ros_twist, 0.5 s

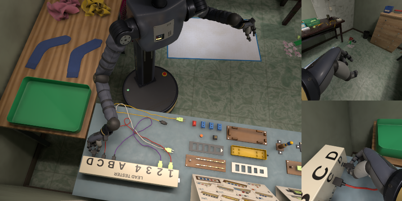R 469 -613 58, 53 -36 -77, -56 -83 0, 6, tips 15 33 124, 15 63 125, 7 45 63, -10 43 56, -22 42 51. L 287 558 247, 57 25 -78, 40 -92 0, 21, tips 15 -22 124, 16 -73 126, 7 -43 74, -10 -41 66, -22 -39 60. Base. Camera 825 -459 1383, -35 20 -92, 45 89 2

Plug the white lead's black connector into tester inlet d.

right_twist: {linear: {x: 0.013, y: -0.010, z: -0.001}, angular: {x: 0.00, y: 0.00, z: 0.00}}
right_gripper: {position: 0.000}
right_thumb: {thumb_x: 0.000, thumb_y: 0.000, thumb_z: 0.000}
right_index: {index_x: 0.000, index_y: 0.000, index_z: 0.000}
right_middle: {middle_x: 0.000, middle_y: 0.000, middle_z: 0.000}
right_ring: {ring_x: 0.000, ring_y: 0.000, ring_z: 0.000}
right_little: {little_x: 0.000, little_y: 0.000, little_z: 0.000}
left_twist: {linear: {x: 0.000, y: 0.000, z: 0.000}, angular: {x: 0.00, y: 0.00, z: 0.00}}
left_gripper: {position: 0.022}
left_thumb: {thumb_x: 0.000, thumb_y: 0.000, thumb_z: 0.000}
left_index: {index_x: 0.000, index_y: 0.000, index_z: 0.000}
left_middle: {middle_x: 0.000, middle_y: 0.000, middle_z: 0.000}
left_ring: {ring_x: 0.000, ring_y: 0.000, ring_z: 0.000}
left_little: {little_x: 0.000, little_y: 0.000, little_z: 0.000}
cmd_vel: {linear: {x: 0.000, y: 0.000}, angular: {z: 0.000}}
